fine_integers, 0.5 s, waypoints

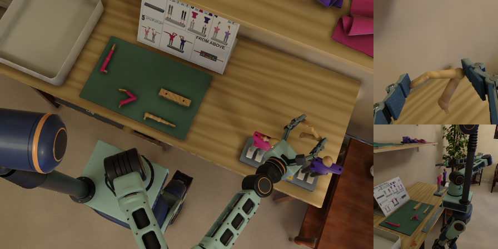R 370 -487 375, 87 -40 -30, -44 -89 -11, 87. Base. Camera -48 -233 1481, 25 10 -96, 39 -92 0
37049,-48739,37522,23032,-6376,17396,8697,0,0,0

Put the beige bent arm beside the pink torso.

31590,-45818,36385,22609,-1790,22380,7786,2,11,0
